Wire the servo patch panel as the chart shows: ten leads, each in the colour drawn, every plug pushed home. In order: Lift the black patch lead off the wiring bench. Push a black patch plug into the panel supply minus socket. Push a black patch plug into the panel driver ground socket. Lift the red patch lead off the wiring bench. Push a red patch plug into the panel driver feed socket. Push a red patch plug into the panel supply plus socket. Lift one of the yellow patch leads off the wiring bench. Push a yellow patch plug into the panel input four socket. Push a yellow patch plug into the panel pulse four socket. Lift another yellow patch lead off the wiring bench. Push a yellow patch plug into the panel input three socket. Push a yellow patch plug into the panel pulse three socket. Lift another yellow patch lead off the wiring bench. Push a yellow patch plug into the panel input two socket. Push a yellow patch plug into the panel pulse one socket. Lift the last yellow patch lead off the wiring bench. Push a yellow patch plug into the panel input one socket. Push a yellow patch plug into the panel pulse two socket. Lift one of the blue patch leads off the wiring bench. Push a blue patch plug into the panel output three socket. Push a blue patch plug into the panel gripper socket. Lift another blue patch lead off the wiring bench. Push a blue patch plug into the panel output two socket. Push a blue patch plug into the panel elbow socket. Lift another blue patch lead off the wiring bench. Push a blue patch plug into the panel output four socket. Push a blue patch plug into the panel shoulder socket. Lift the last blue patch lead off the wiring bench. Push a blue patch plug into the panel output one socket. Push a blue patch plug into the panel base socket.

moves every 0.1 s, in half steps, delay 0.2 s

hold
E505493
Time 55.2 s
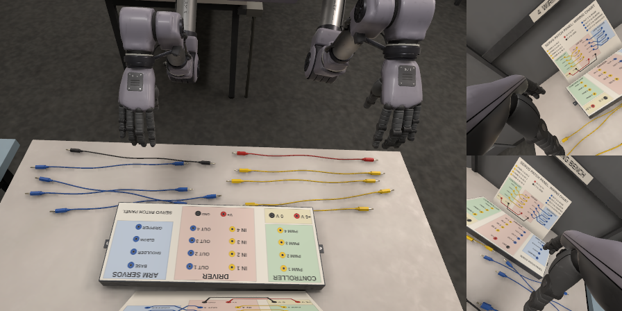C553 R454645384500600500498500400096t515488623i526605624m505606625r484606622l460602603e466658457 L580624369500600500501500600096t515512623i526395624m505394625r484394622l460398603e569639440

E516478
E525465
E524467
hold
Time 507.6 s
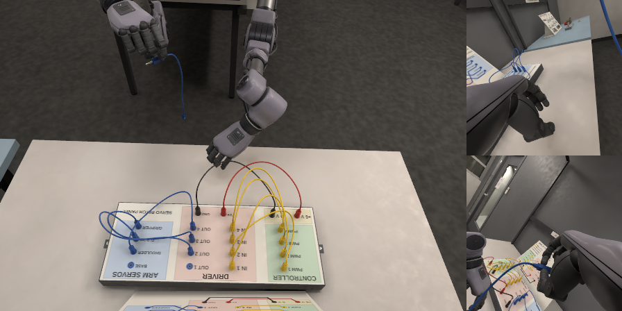C553 R462609396535585460549447431000t515535608i522555610m505545563r488543556l472540551e441644482 L496690397480596520577503564031t515476624i523430625m505430625r487429622l467429609e526647481

R506494492 L502516498500498500500
R502498496 L500506498500498500500
hold
R500500500
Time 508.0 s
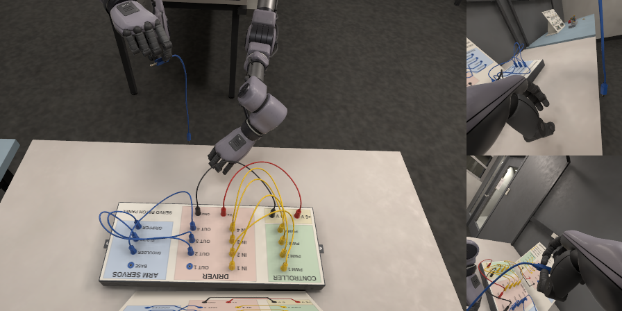C553 R464608394535585460550447431000t515535608i522555610m505545563r488543556l472540551e442640481 L496694396479596520575503566031t515476624i523430625m505430625r487429622l467429609e527648481

hold
L500500500
hold
hold
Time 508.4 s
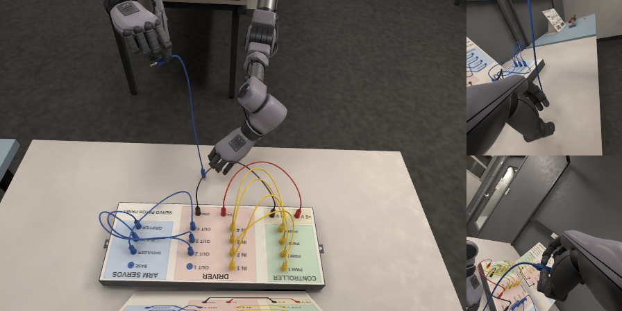C553 R464608394535585460550447431000t515535608i522555610m505545563r488543556l472540551e442640481 L496695396479596520575503566031t515476624i523430625m505430625r487429622l467429609e527648481

hold
hold
hold
hold
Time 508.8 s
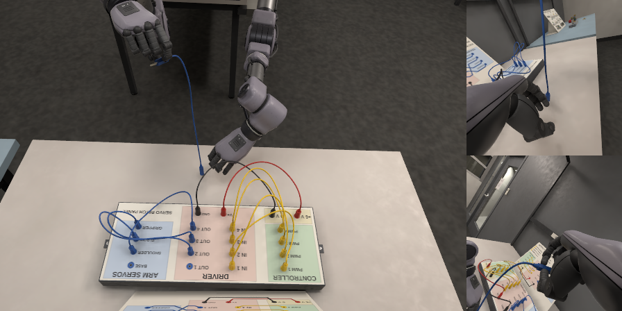C553 R464608394535585460550447431000t515535608i522555610m505545563r488543556l472540551e442640481 L496695396479596520575503566031t515476624i523430625m505430625r487429622l467429609e527648481

hold
hold
hold
hold
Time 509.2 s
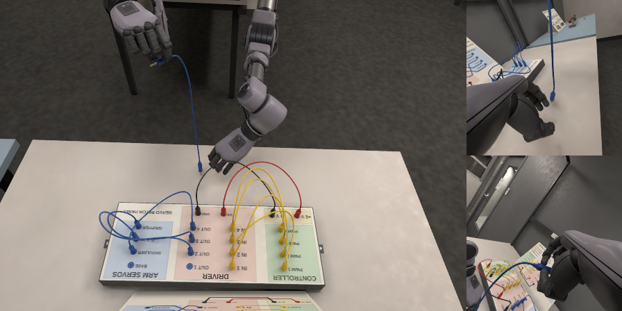C553 R464608394535585460550447431000t515535608i522555610m505545563r488543556l472540551e442640481 L496695396479596520575503566031t515476624i523430625m505430625r487429622l467429609e527648481

L496504498498500500500
L492506494496500502500
L486512490492502506500
L482516484486502508500
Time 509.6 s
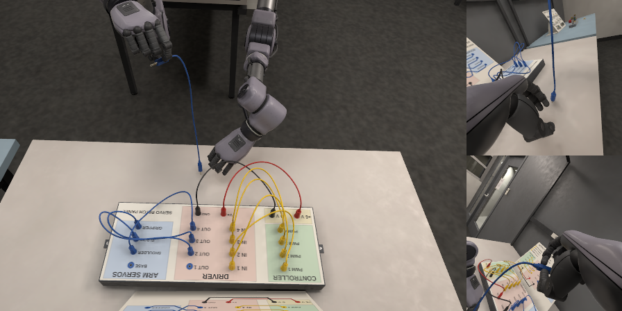C553 R464608394535585460550447431000t515535608i522555610m505545563r488543556l472540551e442640481 L496695396479596519575504566031t515476624i523430625m505430625r487429622l467429609e527648481

L478516478482500510500
L472514478482498510500
L466508480484498508500
L462504488486500504500
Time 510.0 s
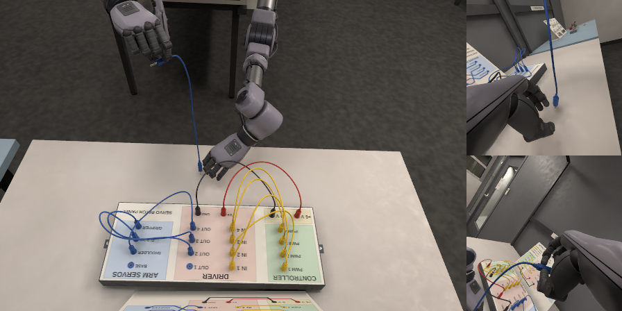C553 R464608394535585460550447431000t515535608i522555610m505545563r488543556l472540551e442640481 L491698392472596509575516565031t515476624i523430625m505430625r487429622l467429609e526647481

L466500502490502502500
Rt505518491i499481485 L474504514
L484504518
L490502514
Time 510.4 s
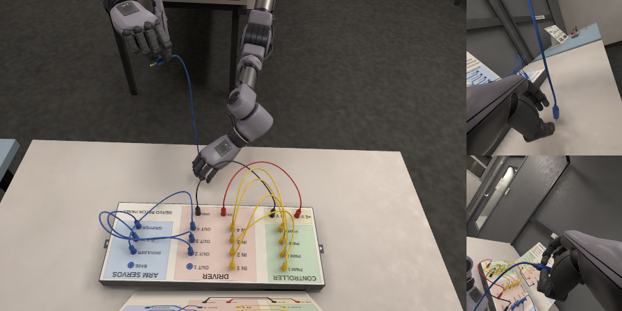C553 R464608394535585460550447431000t515535608i522555610m505545563r488543556l472540551e442640481 L484699391469595501574523563031t515476624i523430625m505430625r487429622l467429609e523649482

R500500500
hold
hold
hold
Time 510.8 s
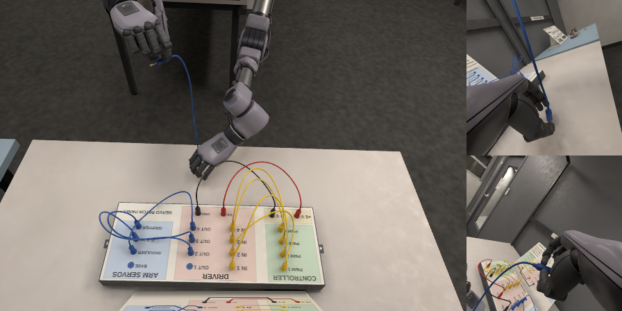C553 R464608394535585460550447431000t515535608i522555610m505545563r488543556l472540551e442640481 L482700393469595501574523563031t515476624i523430625m505430625r487429622l467429609e521655486

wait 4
L500500498
hold
hold
hold
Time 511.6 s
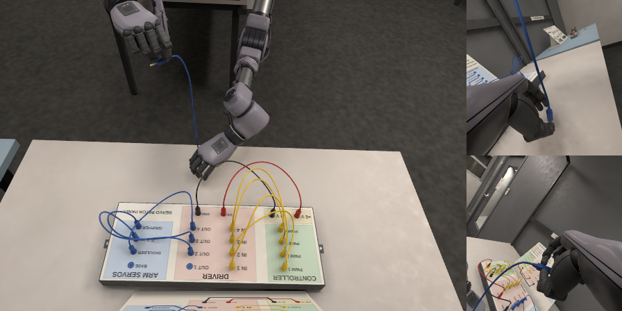C553 R464608394535585460550447431000t515535609i522555610m505545563r488543556l472540551e442640481 L482700393469595501574523563031t515476624i523430625m505430625r487429622l467429609e521655485

L498500506t500498500i500501500m500501500r500502500l500502500
Rt504516492i499482486 L496500510t501496500r500505500l501504500
L496502508t501489498i500505499m500503499r501506500l501505500
Rt504515493i499483487 Lt500498500i500502500m500502500r500502500l500502500
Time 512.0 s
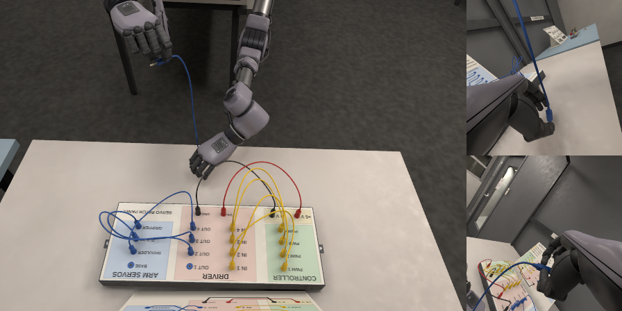C553 R464608394535585460550447431000t515535609i522555610m505545563r488543556l472540551e442640481 L482700393469595501574523563030t515475624i522431625m505430625r487430622l467430609e521655486

Lt500498500i500504500m500504500r500503500l501503500
Rt504514493 Lt500500501i500503501r500505500l501505500
Li500504500m500504500
Ri499484487 Lt500497500i500505500m500504500r500505500l501505500
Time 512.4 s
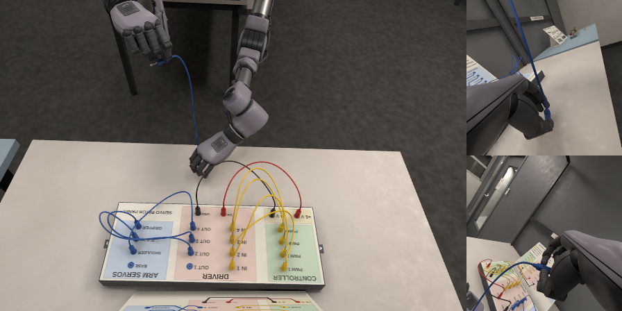C553 R464608394535585460550447431000t516535609i522555610m505545563r488543556l472540551e442640481 L481700394469595501574523563021t515470624i522435625m505434625r488435622l468434609e521657487

Lt500497500i500505500m500504500r500505500l501505500
Lt500497500i500505500m500504500r500505500l501505500
Ri499484488 Lt500497500i500505500m500504500r500506500l501505500
Lt500496500i499505500m500504500r500506500l501505500
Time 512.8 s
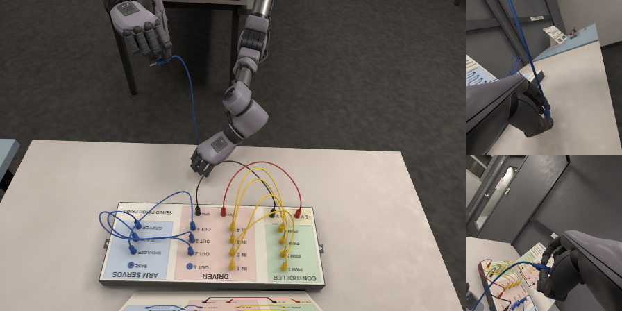C553 R464608394535585460550447431000t516535608i522555610m505545563r488543556l472540551e442640481 L481700394469595501574523563013t515467624i522440625m505439625r488442622l469441609e521657487

Lt500501500i500501500m500504500l501505500
Li500500499m500504500
Lm500504500
Lm500502500
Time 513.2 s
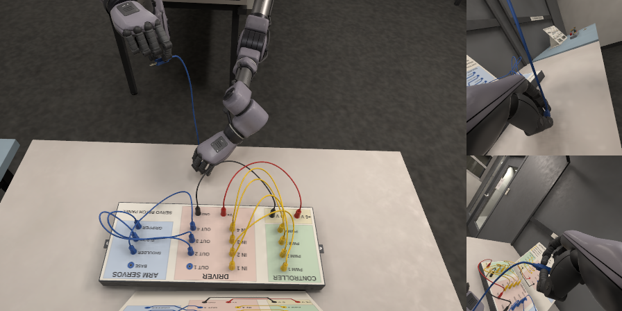C553 R464608394535585460550447431000t516535608i522555610m505545563r488543556l472540551e442640481 L481700394469595501574523563009t515467625i521443626m505443625r489448622l471447610e521657487

Lt501488497i499506498m500501499
Lt502480494i499510497m500502498
Lt501483495i499509498
Lt501484494i499510496m500505497
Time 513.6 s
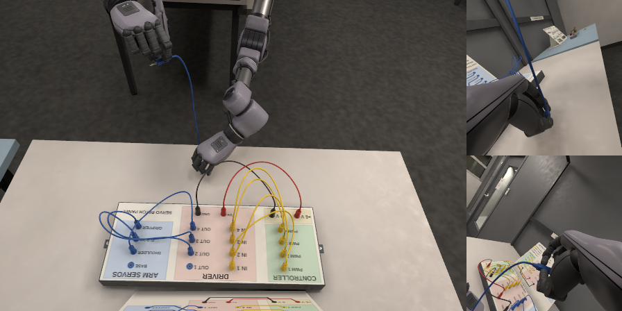C553 R464608394535585460550447431000t516535608i522555610m505545563r488543556l472540551e442640481 L481700394469595501574523563007t515466624i521443625m505445625r489449622l471448609e521657487

Lt502485495i499511496
Li499512495m500507497r500501500
Lt502484495i499512496
hold
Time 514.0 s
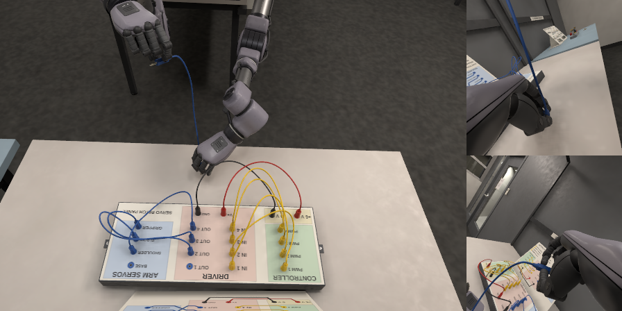C553 R464608394535585460550447431000t516535608i522555610m505545563r488543556l472540551e442640481 L481700394469595501574523563006t514464624i521443625m505444625r489449622l471448609e521657487

L502498500
R496508500504500498500 L508490498500498502500
R490520500508502496500 L518478498498498504500
R480536502516502492500 L536456498492500504500
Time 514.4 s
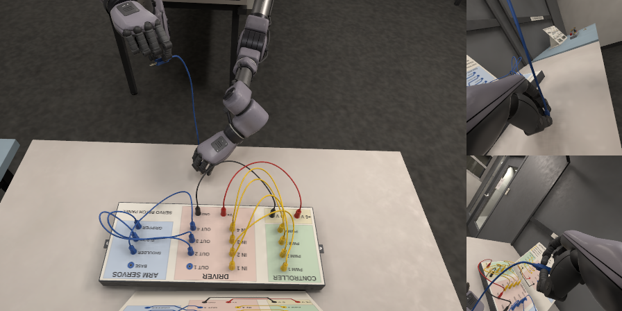C553 R464608394535585460550447431000t516535608i522555610m505545563r488543556l472540551e442640481 L482699394469595501574523563006t514465624i521444626m505444625r489450622l471448609e521657487

R474550504522502488500 L550436498488502504500
R470560506526504486500 L556422504486504506500t503482493i499512495
R470564508528504484500 L560414512486504504500t504480492i499513494m500507497
R470566510530504484500 L556410522484506502500t504477491i499515494m500508497
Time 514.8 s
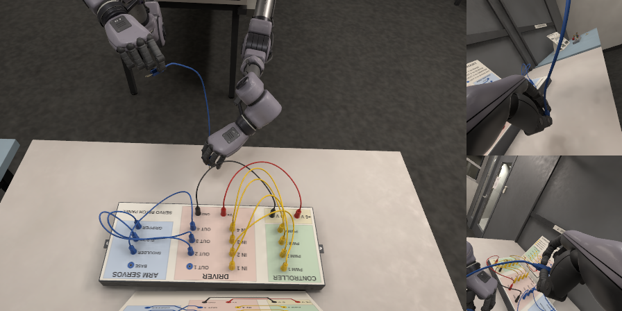C553 R461615395539586469546452425000t516535608i522555610m505545563r488543556l472540551e438644481 L489690393466594496573529562006t514465624i521444626m505444625r489450622l471448609e525661488

R472564512530506484500 L548410530482510500500t504477491
R474564514530506482500 L544414536482512498500m500508496
R478564516532506482500 L538420540484512498500
R484562518532504480500t503514494 L528428540484512498500
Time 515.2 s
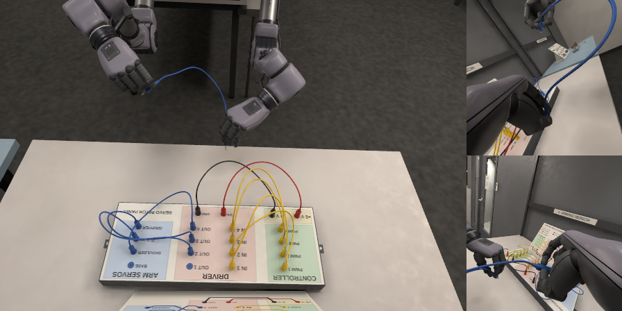C553 R454631398551585488536467413000t516535608i522555610m505545563r488543556l472540551e430651484 L502668398465592484576539552005t514464624i521444626m505444626r489450622l471448609e533665490

R490558518530504480500 L520438538486512496500
R498556520532504480500 L510452534490512498500
R510552520532504478500 L500464524492512500500
R518552518530504478500 L490468510492512502500
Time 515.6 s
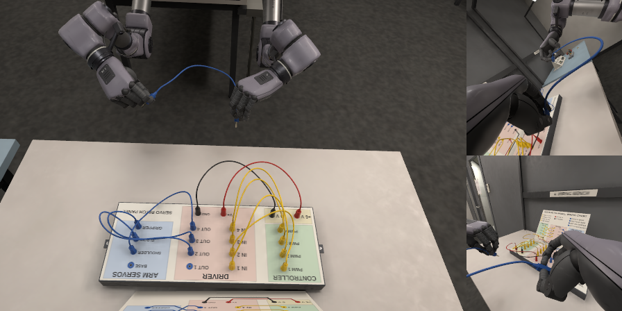C553 R451645403564577506529483406000t516535609i522555610m505545563r488543556l472540551e424659488 L508653406465590475581542540005t514464624i521444626m505444625r489450622l471448609e539666490

R524554514530502478500 L482462496490512504500t504480492i499514494
R530558508532502480500 L476450486486514504500t503485495i499512495m500506497
R532562504532504480500 L470438480480514502500
R532562502530504480500 L466430476478514502500t503483494i499513495
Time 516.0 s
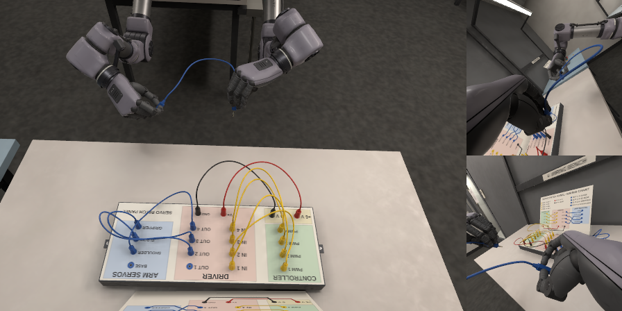C553 R456656407576562521525502403000t516535609i522555610m505545563r488543556l472540551e423665492 L505645408461588472584546530005t515464624i521444626m505444625r489450622l471448609e540664489

R536570502532504480500 L458422474476516502500t503484494i499512495
R540568500530504482500 L454420474474514502500t503482494
R544568502530504484500 L450418472472514502500t504480493i499514495m500507497
R546570506532506484500 L442418472474514502500t504478492i499515494
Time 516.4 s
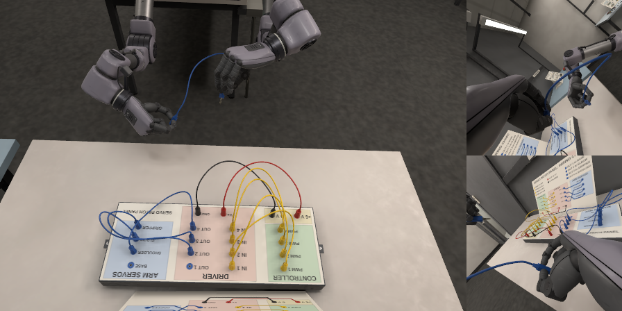C553 R464670408585543531524521405000t516535609i522555610m505545563r488543556l472540551e425669494 L497629402456582462585551511005t515465624i521444625m505445625r489450622l471448609e536654483

R550566508530506484500 L436420473476514502500t504477490i499516493m500508496
R548558508524506486500 L438430476478512502500t504477491
R548550508522504490500 L440440480482510502500
R538540508516502494500 L452458488486508502500
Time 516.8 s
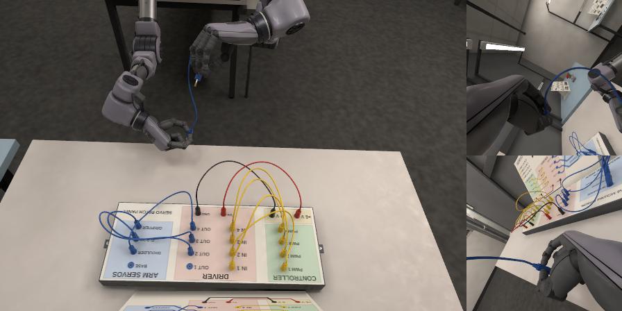C553 R474682409590526536525537411000t516535609i522555610m505545563r488543556l472540551e430671496 L485613397451574454585553494005t515464624i521444626m505444625r489450622l471448609e529638478

R522522504508502496500t502511495i499488491 L472478492492504502500
R510510502t501504498i500495497 L486490496t503480492i499514494m500507496
Rt500499500i500501500 Lt503485494i499512495m500506497
R500500500500500500500 L500500500
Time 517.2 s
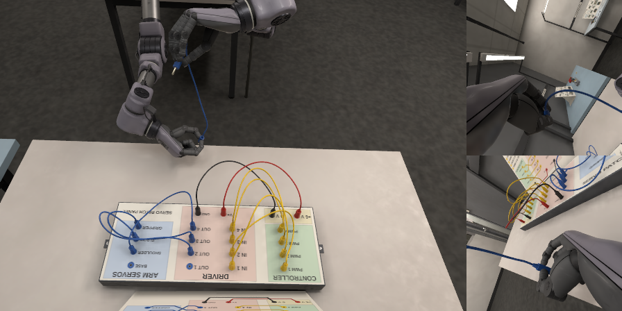C553 R482691410592515536526546415000t515535609i522555610m505545563r488543556l472540551e434672497 L474603393447568450583553483005t515464624i521444625m505445625r489450622l471448609e525628476

R500500500t500499500i500501500 Lt503484495
Rt500499500i500501500 Lm500505498
Rt500497500i500503500
Rt501494500i501509500m500499503r500499503l500499502
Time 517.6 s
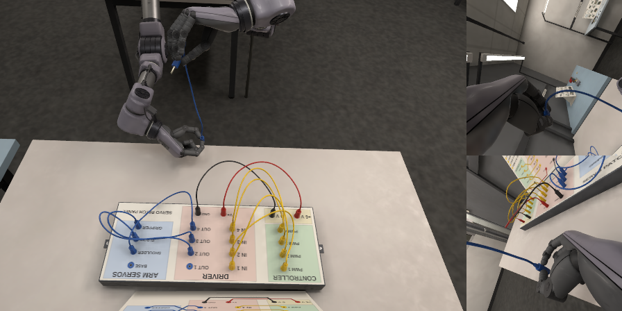C553 R483691410592515536526547415003t515533609i522557610m505545563r488543556l472540551e434672497 L474602393447568449583553483006t515465624i521444625m505445625r489450622l471448609e524627476

Rt500495500i500507500m500498507r500499505l500499504
Rt500498500m500498507r500499506l500499504
R498500500i500500499m500499507r500499506l500499505
R494500498r500499505l500499504
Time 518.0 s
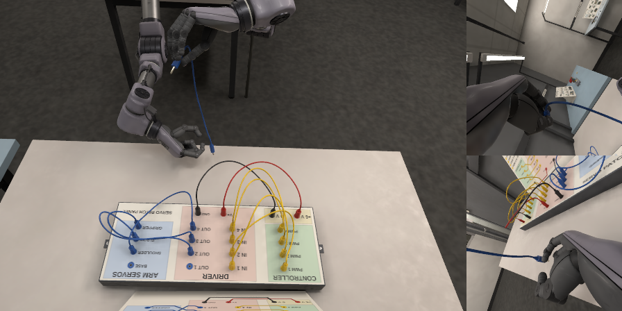C553 R483691410592515536526546415010t516529609i522564610m505544566r488542558l473539553e434672497 L474602393447568449583553483006t515465624i521444625m505445625r489450622l471448609e524627476

R488498494m500501503l500499503
R476496490r500499502 L500502500
R466494486
R462494484m500500501l500500501 L500504500
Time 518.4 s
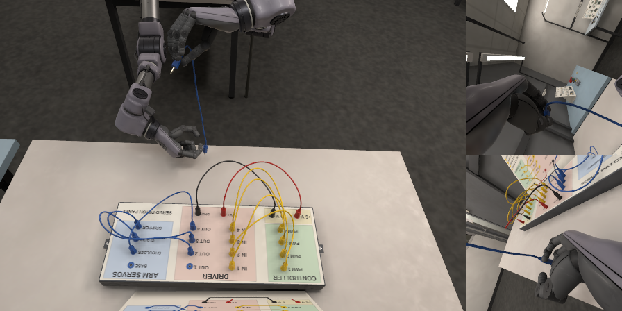C553 R481690410592515536526546415010t516529609i522564609m505543573r489541565l473538559e434671496 L474602393447568449583553483006t515465624i521444625m505445625r489450622l471448609e524627476

R460492484 L500508500
R466492486 L500514500
R470496488 L500518500
R478496490 L500524500
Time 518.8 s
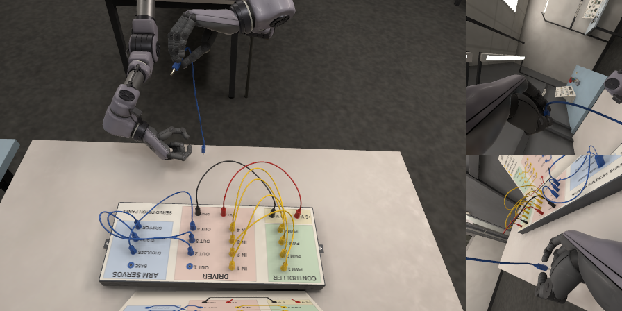C553 R472689406592515536526546415010t516529609i522564609m505544574r489540566l473538560e428667493 L474604393447568449583553483006t515465624i521444625m505445625r489450622l471448609e524628476

R482496492 L500528500
R486498494 L500526500
R492500496 L500522500
R496500498 L500516500
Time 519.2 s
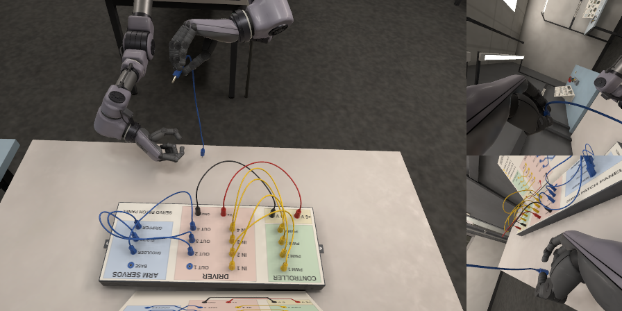C553 R467688404592515536526546415010t516529609i522564609m505544574r489540566l473538560e425663490 L474609393447568449583553483006t515465624i521444625m505445625r489450622l471448609e524632477

R498498498 L500510500
hold
hold
L500500500
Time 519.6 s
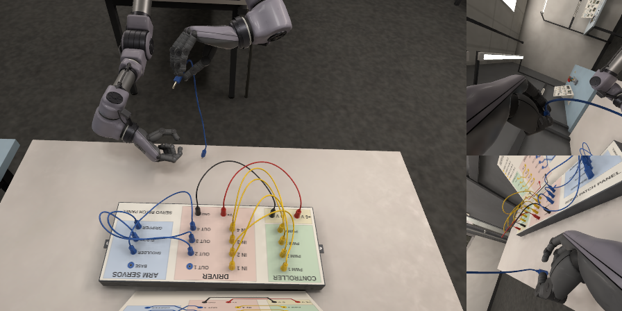C553 R466688404592515536526546415010t516529609i522564609m505544574r489540566l473538560e424661489 L474612393447568449583553483006t515465624i521444625m505445625r489450622l471448609e524635478

hold
hold
Rt500500501i500501503
Rt499494507i501510510m500501511r500499505l500499501
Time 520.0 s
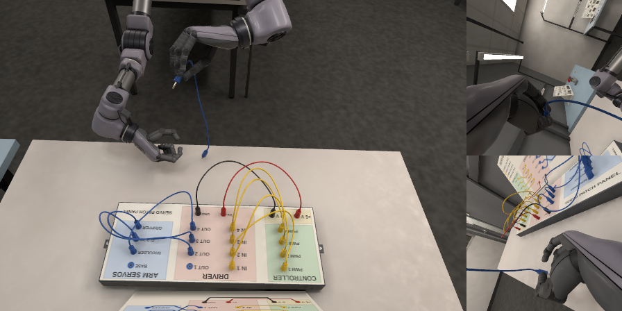C553 R466688404592515536526546415010t516529609i522564609m505544574r489540566l473538560e424661489 L474612393447568449583553483006t515465624i521444625m505445625r489450622l471448609e524635478

Rt499479515i502525516m500512532r500502526l501498514
Rt500466514i503535512m500541547r498529551l499510538
Rt501470507i503529504m500554538r496557549l492543546
Rt501479499i501513499m500544517r495557527l487563528
Ri501505498m500523501r497539504l490549506
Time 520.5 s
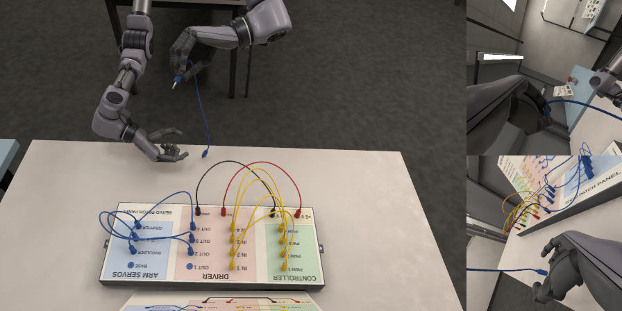C553 R466688404592515536526546415035t514515621i524583625m505549598r489539584l474535569e424661489 L474612393447568449583553483006t515465624i521444625m505445625r489450622l471448609e524635478

Rm500512499r498518498l495525494
Rl498509496
R498500500498500502500t500504501i500499500m500494500r500496499l502490504
R498500500494498504500t500508501i500496500m500488500r501490500l502490504
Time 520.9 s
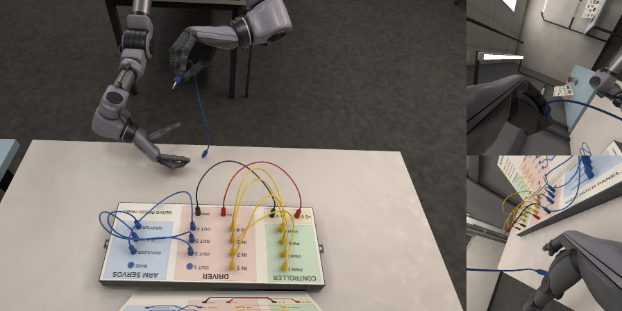C553 R466688404592515536526546415096t515488623i526602626m505602625r484603622l461598605e424661489 L474612393447568449583553483006t515465624i521444625m505445625r489450622l471448609e524635478

R496500500488494506500t500511501i499493499m500488500r501489500
R494500498480492510500t500511500i500495498m500491500r501490500l501494501
R492500496474490514500t500511500i500497498m500491500r501490500l501493501
R492502496470488516500t499511500i500496499m500490500r501489500l502491500
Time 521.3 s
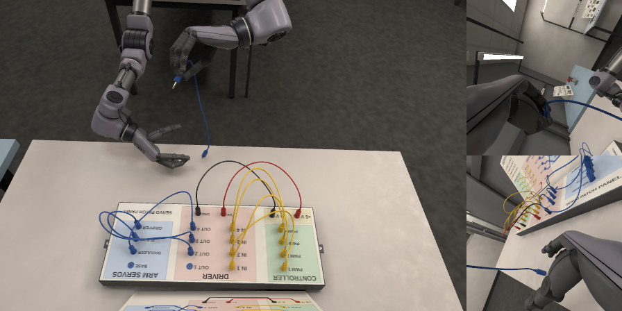C553 R466688404591519537526543414084t515496624i525595627m505594625r485596622l463589609e424661489 L474612393447568449583553483006t515465624i521444625m505445625r489450622l471448609e524635478

R492504496470486516500t499511500i499493500m500489500r501489500l502491500
R492504496470484518500t500511500i499490500m500489500r501489500l502490500
R494502496470484518500t500511500i499490500m500489500r501489500l501495500
R494504494470486518500t500510500i499490500m500495500r500495500l501496500
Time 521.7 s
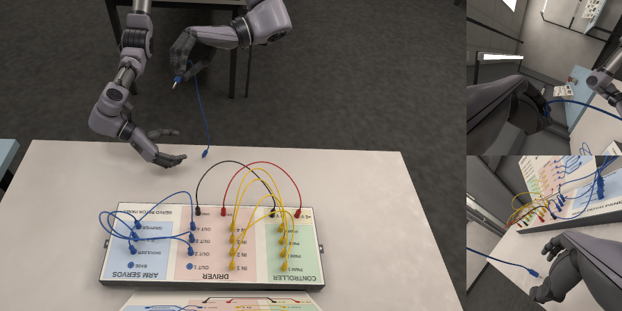C553 R464689403584538539530527409061t515509624i524588625m505582625r486583622l465579609e424659488 L474612393447568449583553483006t515465624i521444625m505445625r489450622l471448609e524635478

R494506496472486520500t500504500i499489500m500495500r500495500l501497500
R496506496474484520500t500503500i500495500
R498508494474484522500t500503500i500495500r500497500l500499500
R500508494474484522500t500505499
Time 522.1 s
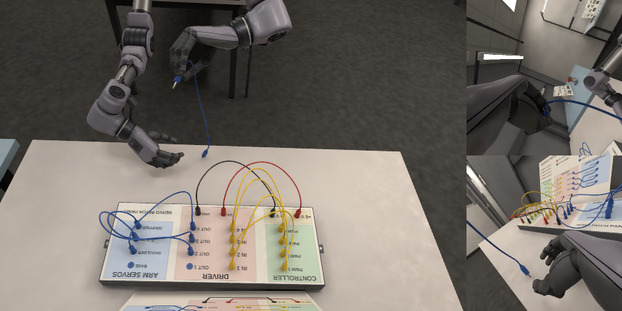C553 R462691402572558537538512408038t515521624i523575625m505572625r487573622l467572609e426658487 L474612393447568449583553483006t515465624i521444625m505445625r489450622l471448609e524635478

R506506494476484524500t500501500i500499500
R508506494478484526500i500499500
R512506494480484528500 Lt502484494i499512495
R518506494480484528500
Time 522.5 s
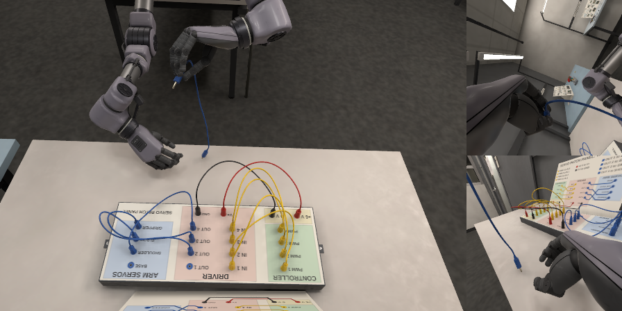C553 R461693401556576532548502412031t515525624i523571625m505570625r487570622l467571610e429656486 L474612393447568449583553483006t515465624i521444625m505445625r489450622l471448609e524635478

R526504494482488530500
R532500496484492532500
R542502502490498528500
R550510510498506518500
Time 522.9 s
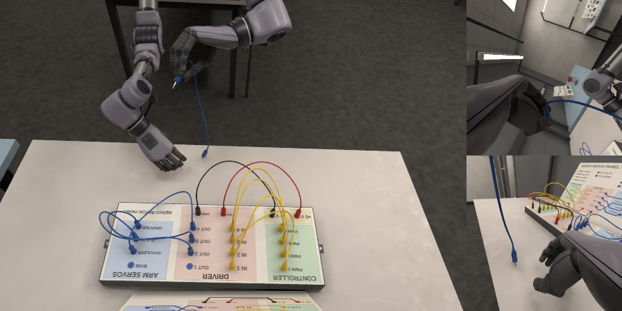C553 R464695399534590525557501418032t515523624i523570625m505570625r487570622l467571610e437655486 L474612393447568449583553483006t515465624i521444625m505445625r489450622l471448609e524635478

R552518518502510508500
R544518520502510502500
R538514522502506500500
R534508520
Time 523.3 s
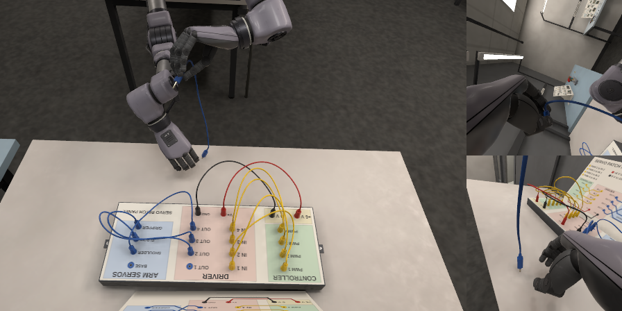C553 R474697400522595522555507416032t515523624i523570625m505570625r487570622l467571610e448658489 L474612393447568449583553483006t515465624i521444625m505445625r489450622l471448609e524635478

R528504516
R518504512
R508502506
hold
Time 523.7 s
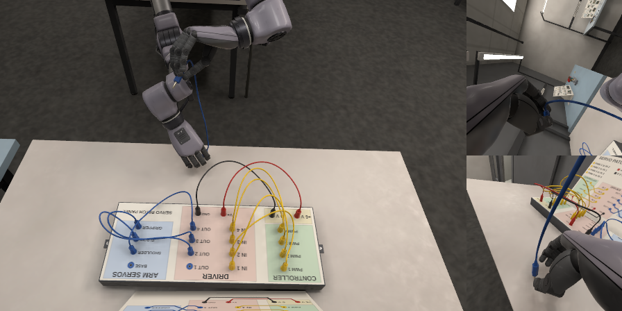C553 R481699405522595522552507415032t515523624i523570625m505570625r487570622l467571610e453662494 L474612393447568449583553483006t515465624i521444625m505445625r489450622l471448609e524635478

R502500500
hold
hold
hold
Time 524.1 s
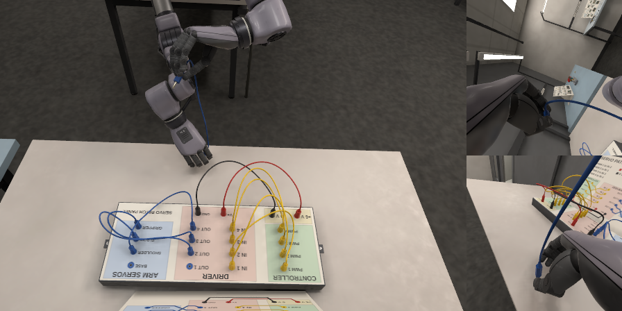C553 R483700405522595522552507415032t515523624i523570625m505570625r487570622l467571610e454662494 L474612393447568449583553483006t515465624i521444625m505445625r489450622l471448609e524635478

R502500502t500502500i500498500m500498500r500498500l500498500
R506500504t500504500m500499500r500496500l501496500
R506500504t501512498i500494499m500497499r501494500l501494500
Rt500502500i500498500m500497500r500498500l500498500
R500500500t500502500i500496500m500495500r500496500l501497500
